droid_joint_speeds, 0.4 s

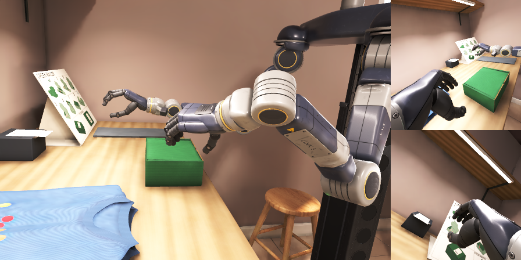R joints 38 33 -40 68 14 3 7, 728 -309 151, 86 -2 -50, 50 -2 87, 33, tips 15 23 124, 21 70 125, 4 71 125, -13 72 122, -28 74 109. L joints 30 35 -14 87 68 -91 -24, 530 161 164, -2 -58 -82, -79 51 -34, 54, tips 15 -12 125, 21 -82 126, 4 -81 126, -13 -81 122, -28 -83 109. Torso joints 555. Base. Camera 683 734 331, -26 -94 -23, -97 25 7

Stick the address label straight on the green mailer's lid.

[0.03, -0.01, -0.02, 0.04, 0.00, -0.01, 0.01, 0.65, 0.000, 0.000, 0.000, 0.000, 0.000, 0.000, 0.000, 0.000, 0.000, 0.000, 0.000, 0.000, 0.000, 0.000, 0.000, 0.00, -0.01, 0.00, 0.04, 0.00, -0.01, 0.02, 0.44, 0.000, 0.000, 0.000, 0.000, 0.000, 0.000, 0.000, 0.000, 0.000, 0.000, 0.000, 0.000, 0.000, 0.000, 0.000, 0.000, 0.084, -0.003, 0.099]
